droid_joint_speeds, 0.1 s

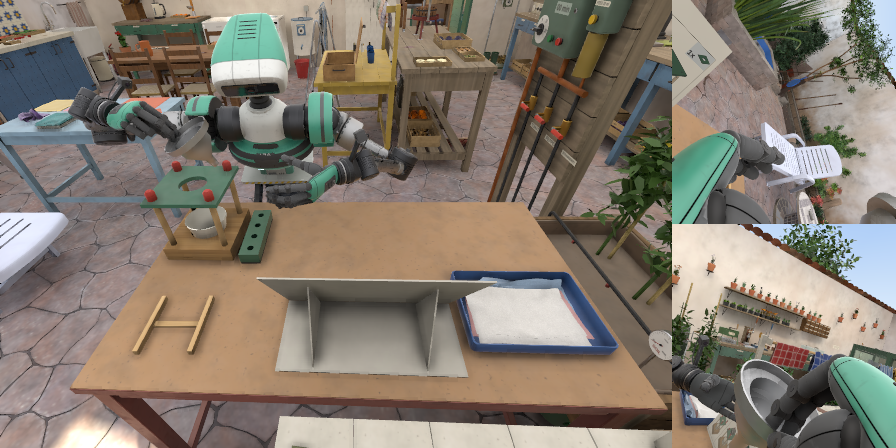R joints 115 76 -70 112 148 -46 -16, 460 -126 396, 4 74 -68, 52 56 64, 0, tips 15 42 123, 24 54 125, 7 52 125, -10 43 56, -22 42 51. L joints 46 60 -16 114 124 -40 63, 521 127 321, -14 -98 16, -96 18 23, 96, tips 15 10 124, 21 -104 125, 3 -104 125, -12 -105 121, -28 -103 103. Torso joints 161. Base. Camera 1163 283 696, -77 -3 -63, -2 100 -3

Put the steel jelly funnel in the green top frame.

[-0.04, 0.02, 0.08, -0.09, 0.11, -0.27, -0.29, 1.00, 0.000, 0.000, 0.000, 0.000, 0.000, 0.000, 0.000, 0.000, 0.000, 0.000, 0.000, 0.000, 0.000, 0.000, 0.000, 0.14, 0.09, -0.01, -0.08, -0.15, -0.23, -0.19, 0.00, 0.000, 0.000, 0.000, 0.000, 0.000, 0.000, 0.000, 0.000, 0.000, 0.000, 0.000, 0.000, 0.000, 0.000, 0.000, 0.000, 0.000, 0.000, 0.00]
